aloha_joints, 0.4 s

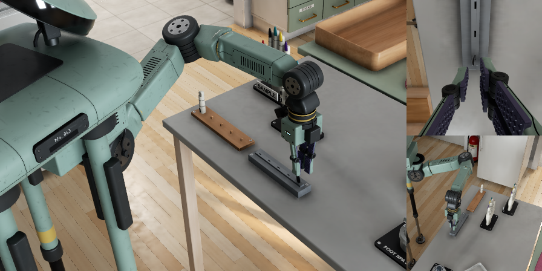R joints -8 108 85 109 71 89 -172, 530 -348 83, 0 0 -100, 94 -33 0, 15. Torso joints 592. Base. Camera -509 -884 1034, 63 51 -59, 58 -81 -7
[-0.137, 1.885, 1.482, 1.897, 1.246, 1.550, -3.003, 0.13, 0.592, 0.000, 0.000, 0.000]

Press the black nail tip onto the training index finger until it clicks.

[-0.137, 1.873, 1.500, 1.905, 1.263, 1.534, -3.005, 0.13, 0.592, 0.000, 0.000, 0.000]
